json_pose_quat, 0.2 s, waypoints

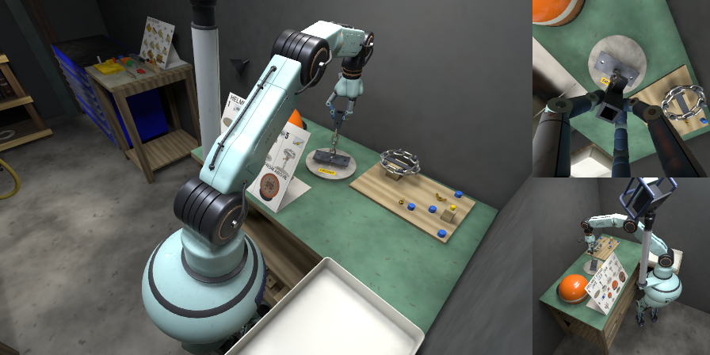R 339 535 235, 0 0 -100, 95 -31 1, 13, tips 0 -33 146, 4 2 147, -5 3 145. Base. Camera 144 -386 738, -7 75 -66, 100 9 -1
{"arm": {"position": [0.339, 0.535, 0.235], "rotation": [0.002, 0.809, 0.588, 0.001], "gripper": 0.013, "thumb": [0.000, -0.033, 0.146], "index": [0.004, 0.002, 0.147], "middle": [-0.005, 0.003, 0.145]}, "base": [0.000, 0.000, 0.000]}

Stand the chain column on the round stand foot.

{"arm": {"position": [0.338, 0.536, 0.232], "rotation": [0.000, 0.809, 0.588, 0.001], "gripper": 0.029, "thumb": [0.000, -0.004, 0.134], "index": [-0.029, -0.017, 0.114], "middle": [0.025, -0.015, 0.116]}}
